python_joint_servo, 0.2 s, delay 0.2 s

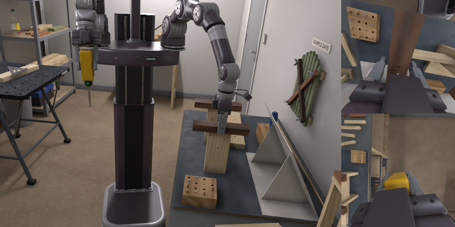R joints 0 20 -1 119 1 20 0, 495 -186 1289, 38 0 -92, -1 -100 -1, 46. L joints 16 53 27 58 0 41 -121, 539 322 1066, 0 0 -100, -97 25 0, 66. Torso joints 961. Base. Camera 1531 -53 1572, -90 15 -41, 14 99 6
right.servo_j([-0.003, 0.340, -0.011, 2.071, 0.011, 0.346, 0.000])
right.gripper.move(0.046)
left.servo_j([0.273, 0.930, 0.472, 1.019, 0.005, 0.719, -2.105])
left.gripper.move(0.066)
torso.move(0.961)
base.move(0.000, 0.000, 0.000)

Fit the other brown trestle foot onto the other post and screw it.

right.servo_j([-0.004, 0.339, -0.012, 2.070, 0.010, 0.349, 0.002])
right.gripper.move(0.036)
left.servo_j([0.279, 0.789, 0.459, 1.098, 0.021, 0.798, -2.002])
